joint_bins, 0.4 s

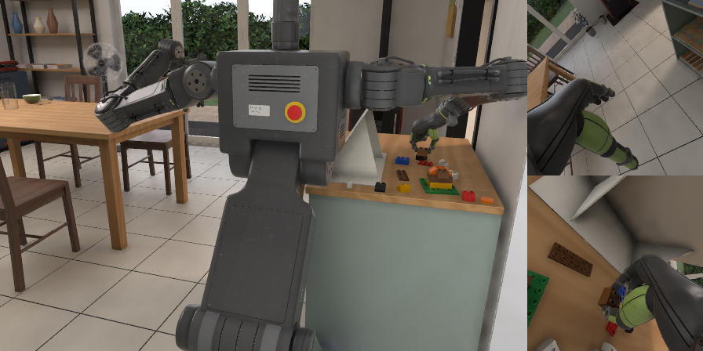R joints 96 67 -111 85 130 -47 -91, 527 -343 897, 35 -5 -94, 13 99 0, 15, tips 15 25 124, 15 66 125, 7 45 63, -10 42 56, -22 42 51. L joints -3 69 34 118 72 -90 16, 388 444 1028, 0 0 -100, -100 0 0, 96, tips 15 12 123, 21 -106 124, 4 -106 125, -13 -107 122, -28 -104 102. Torso joints 398. Base. Camera -982 -286 1265, 90 31 -31, 32 -95 0

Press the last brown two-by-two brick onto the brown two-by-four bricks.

129 177 140 156 127 88 95 0 128 128 128 128 128 128 128 128 128 128 128 128 128 128 128 128 128 127 128 128 128 128 255 128 128 128 128 128 128 128 128 128 128 128 128 128 128 128 128 128 128 128
